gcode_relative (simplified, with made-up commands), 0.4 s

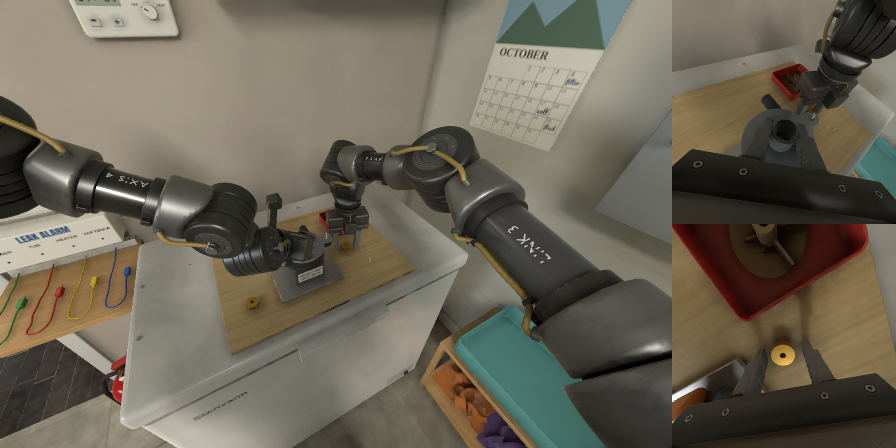R 670 -149 30, 0 0 -100, 0 -100 0, 48. L 594 -23 143, 73 -39 -57, -47 -88 0, 32. Base. Camera 134 -16 549, 77 -15 -62, -19 -98 0

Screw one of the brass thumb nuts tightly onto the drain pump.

T1 G91 G1 X0.0 Y0.0 Z0.0 A0.0 B0.0 C0.0 S3.4
T2 G91 G1 X0.0 Y0.0 Z0.0 A0.0 B0.0 C0.0 S0.0
